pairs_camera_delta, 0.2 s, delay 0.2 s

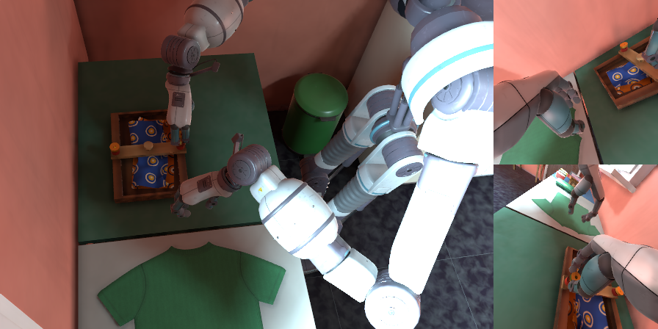R -192 -93 1471, -10 50 86, -10 85 -51, 18, tips 21 37 153, 34 74 154, 8 77 154. L -132 111 1327, -10 50 86, 96 -17 21, 43, tips 21 -27 153, 34 -90 154, 9 -90 154. Base. Camera 1349, 11 -50 -86

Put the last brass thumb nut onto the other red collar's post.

R: position x=-5 y=+8 z=+6 rotation rx=+0.0 ry=+0.1 rz=-0.1 grip=-15 thumb thumb_x=+1 thumb_y=+14 thumb_z=-3 index index_x=-1 index_y=-6 index_z=-2 middle middle_x=+0 middle_y=-8 middle_z=-3 | L: position x=-1 y=+1 z=+0 grip=+1 thumb thumb_x=+0 thumb_y=+0 thumb_z=+0 index index_x=+0 index_y=+0 index_z=+0 middle middle_x=+0 middle_y=+0 middle_z=+0 | base forward=+0 left=+0 turn_left=+0.0
